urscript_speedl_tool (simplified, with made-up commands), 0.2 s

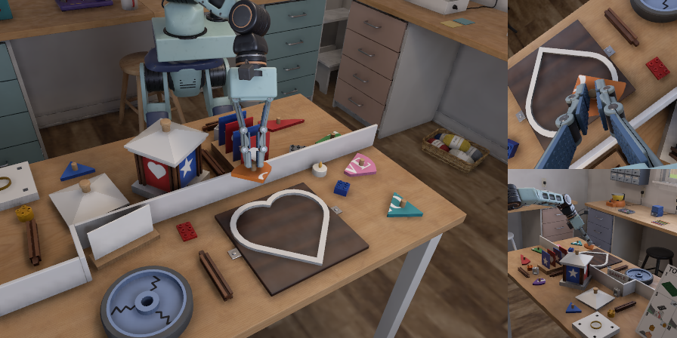R 21 516 696, 6 84 -54, -99 -2 -14, 12. Base. Camera 674, 3 62 79, 100 -4 0

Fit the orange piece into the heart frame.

speedl(in_tool([-0.061, -0.031, 0.216, 0.11, -0.01, -0.16]), a=5)
rq_move(255)
set_base([0.000, 0.000, 0.00])
